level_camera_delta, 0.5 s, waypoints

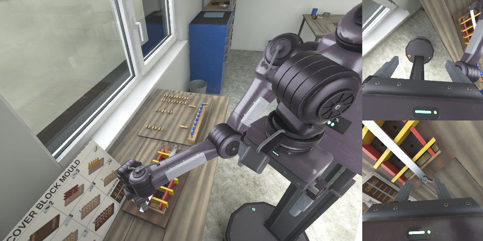R -196 739 352, 0 100 0, 50 0 -87, 54. L 146 334 190, 0 100 0, -55 0 84, 110. Base. Camera 854, -4 66 75, 100 5 0

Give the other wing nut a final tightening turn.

R498522492500502501500 L500500501 B500500500
